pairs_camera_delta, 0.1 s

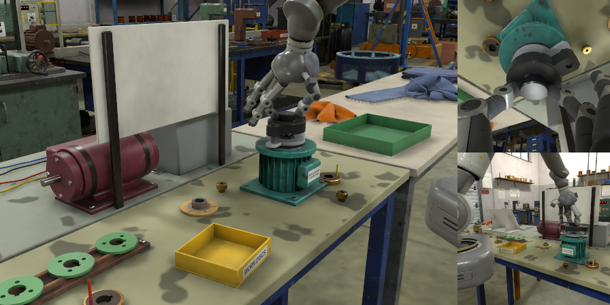R 151 -105 1231, -8 79 61, -98 6 -21, 41, tips 0 -33 175, 30 98 175, 0 31 178, -30 98 175. Camera 495, 1 -95 -31

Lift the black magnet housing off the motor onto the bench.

position x=+0 y=-29 z=-13 rotation rx=+0.2 ry=-0.1 rz=+0.1 grip=-15 thumb thumb_x=+0 thumb_y=+32 thumb_z=-12 index index_x=+0 index_y=-4 index_z=+2 middle middle_x=+0 middle_y=-46 middle_z=-22 ring ring_x=+0 ring_y=-4 ring_z=+2
